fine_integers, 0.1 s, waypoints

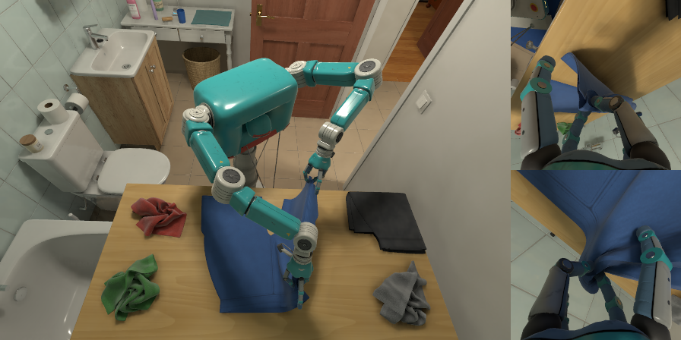R 703 -292 969, 37 -31 -88, 63 77 0, 0, tips 0 -11 120, 75 0 122, 0 2 123, -75 0 122. L 454 7 1035, 23 -38 -90, 65 75 -15, 0, tips 0 -1 120, 75 0 122, 0 -14 121, -75 0 122. Base. Camera 716 -529 1881, -43 37 -82, 60 80 4
70252,-29231,96855,8949,25033,-2334,3,0,-1140,12045,7532,0,12150,0,203,12286,-7522,0,12203,45366,747,103453,9180,26013,-4127,0,0,-73,11996,7524,0,12170,0,-1399,12103,-7486,0,12212,0,0,0

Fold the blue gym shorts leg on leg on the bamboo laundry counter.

70187,-29348,96870,9022,24928,-2371,0,0,1833,9472,7537,0,12148,0,-3805,6890,-7559,0,12166,45334,668,103487,9209,25992,-4140,0,0,-2707,9261,7482,0,12192,0,2608,8003,-7432,0,12221,108,-13,21
